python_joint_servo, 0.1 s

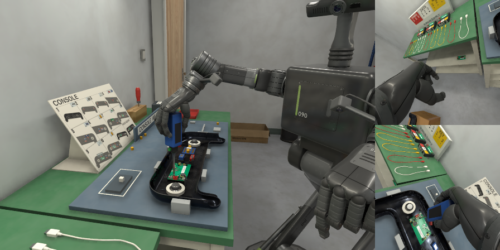R joints 104 38 -88 105 -115 83 -109, 528 -125 188, 1 -1 -100, 100 -5 1, 35, tips 1 18 123, 21 65 124, 5 72 125, -12 77 120, -28 68 109. L joints -20 113 26 127 76 -55 58, 422 311 167, 0 0 -100, -100 0 0, 24, tips 15 -20 125, 15 -74 126, 6 -44 74, -10 -40 66, -21 -39 59. Torso joints 273. Base. Camera 755 470 428, -39 -86 -32, -91 41 1
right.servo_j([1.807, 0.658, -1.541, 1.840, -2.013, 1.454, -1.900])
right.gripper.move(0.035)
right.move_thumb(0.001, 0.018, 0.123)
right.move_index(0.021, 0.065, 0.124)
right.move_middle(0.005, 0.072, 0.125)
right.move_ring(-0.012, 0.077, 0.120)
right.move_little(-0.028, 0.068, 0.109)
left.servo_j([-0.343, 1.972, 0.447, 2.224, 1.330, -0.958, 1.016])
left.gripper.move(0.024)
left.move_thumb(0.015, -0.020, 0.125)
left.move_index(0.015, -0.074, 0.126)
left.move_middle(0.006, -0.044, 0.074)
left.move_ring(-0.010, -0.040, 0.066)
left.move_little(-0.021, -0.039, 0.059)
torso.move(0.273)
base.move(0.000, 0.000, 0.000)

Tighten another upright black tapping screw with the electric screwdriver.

right.servo_j([1.797, 0.655, -1.551, 1.836, -2.021, 1.462, -1.876])
right.gripper.move(0.020)
right.move_thumb(0.028, 0.063, 0.107)
right.move_index(0.020, 0.054, 0.121)
right.move_middle(0.004, 0.062, 0.122)
right.move_ring(-0.012, 0.066, 0.118)
right.move_little(-0.027, 0.068, 0.109)
left.servo_j([-0.343, 1.973, 0.448, 2.222, 1.332, -0.957, 1.015])
left.gripper.move(0.025)
left.move_thumb(0.015, -0.019, 0.125)
left.move_middle(0.006, -0.044, 0.075)
left.move_ring(-0.010, -0.040, 0.065)
